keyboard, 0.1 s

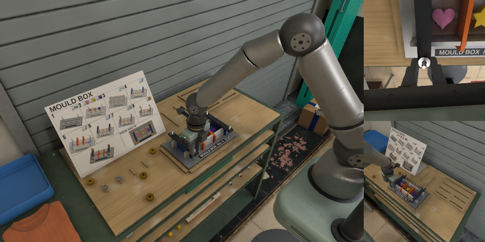R 50 710 669, 0 100 0, 71 0 71, 21. Camera 807, 0 64 77, 100 0 0

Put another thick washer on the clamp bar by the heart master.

> z11
